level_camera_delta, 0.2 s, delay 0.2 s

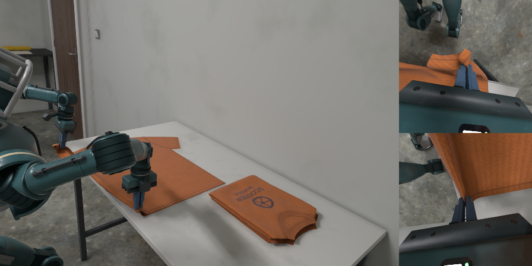R -168 643 894, -4 100 -4, 76 6 64, 4. L -565 586 1220, -15 98 -12, -64 0 77, 3. Base. Camera 1491, 3 37 93, 100 -8 0

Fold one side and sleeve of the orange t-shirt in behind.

R508491507497500503502 L529473524498500503497
